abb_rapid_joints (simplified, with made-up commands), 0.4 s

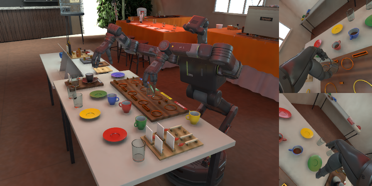R joints 118 54 -73 79 -102 86 -156, 620 -358 228, 0 0 -100, 100 0 0, 96, tips 15 -12 123, 21 106 124, 4 106 125, -13 107 122, -28 104 102. L joints 131 11 -97 96 81 -82 84, 523 -47 159, 0 2 -100, -100 3 0, 49, tips 15 -13 125, 24 -76 126, 6 -77 125, -10 -42 56, -22 -42 50. Torso joints 147. Base. Camera 1390 745 622, -64 -65 -40, -72 70 1
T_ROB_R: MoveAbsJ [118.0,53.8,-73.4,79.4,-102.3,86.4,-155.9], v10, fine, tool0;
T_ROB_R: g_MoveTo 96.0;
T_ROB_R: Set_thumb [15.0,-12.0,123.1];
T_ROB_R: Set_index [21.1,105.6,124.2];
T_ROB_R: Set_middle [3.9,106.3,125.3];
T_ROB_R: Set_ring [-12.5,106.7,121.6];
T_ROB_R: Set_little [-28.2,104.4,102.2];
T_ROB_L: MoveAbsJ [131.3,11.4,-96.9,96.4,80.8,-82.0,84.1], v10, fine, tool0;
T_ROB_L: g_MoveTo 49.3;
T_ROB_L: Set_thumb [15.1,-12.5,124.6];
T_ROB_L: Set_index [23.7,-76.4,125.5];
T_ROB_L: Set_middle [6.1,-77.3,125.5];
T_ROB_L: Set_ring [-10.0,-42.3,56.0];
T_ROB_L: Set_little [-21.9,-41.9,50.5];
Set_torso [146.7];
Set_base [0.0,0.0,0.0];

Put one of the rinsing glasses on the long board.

T_ROB_R: MoveAbsJ [118.1,53.8,-73.4,79.4,-102.3,86.6,-155.8], v10, fine, tool0;
T_ROB_L: MoveAbsJ [127.2,2.0,-99.5,90.4,77.1,-79.7,88.8], v200, fine, tool0;
T_ROB_L: g_MoveTo 34.8;
T_ROB_L: Set_thumb [16.6,-25.4,123.1];
T_ROB_L: Set_index [23.5,-71.1,125.2];
T_ROB_L: Set_middle [6.1,-70.6,124.0];
T_ROB_L: Set_ring [-10.1,-42.5,55.9];
T_ROB_L: Set_little [-21.3,-41.1,50.8];
